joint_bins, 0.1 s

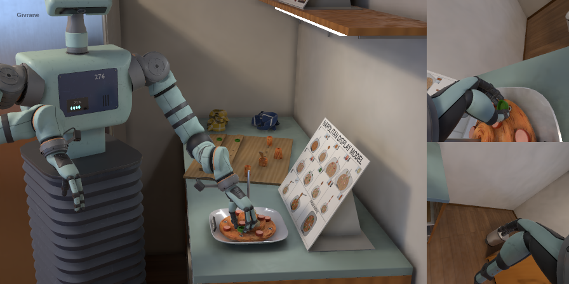R joints 49 67 -47 135 77 -103 105, 420 -204 216, 0 0 -100, 100 0 0, 81, tips 13 -10 103, 18 89 104, 3 90 105. L joints 25 23 -20 95 32 -95 71, 529 235 53, 0 3 -100, -96 -27 -1, 18, tips 13 -24 104, 18 -55 105, 3 -54 105. Torso joints 306. Base. Camera 1555 -618 752, -76 56 -32, 59 81 0

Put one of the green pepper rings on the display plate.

128 128 128 128 128 128 128 255 128 128 128 128 128 128 128 128 128 128 128 127 127 127 130 128 11 128 128 128 128 128 128 128 128 128 128 128 128 128
